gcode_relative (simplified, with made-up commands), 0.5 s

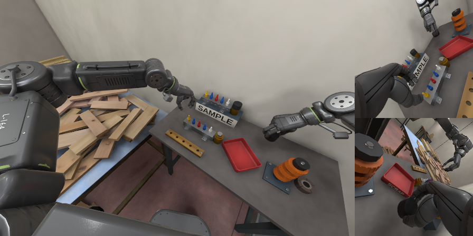R 486 -330 104, 17 3 -98, -15 99 0, 36, tips 12 12 105, 20 61 105, 5 60 105, -9 35 47, -18 35 43. L 520 45 172, 5 -6 -100, -56 82 -8, 27, tips 13 -19 104, 20 -59 105, 6 -59 105, -8 -34 56, -18 -33 50. Base. Camera 133 13 514, 67 12 -73, 17 -98 0

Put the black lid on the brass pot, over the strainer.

T1 G91 G1 X0.2 Y97.7 Z5.1 A0.0 B0.0 C19.8 S20.8
T2 G91 G1 X0.0 Y0.0 Z0.0 A0.0 B0.0 C0.0 S27.4
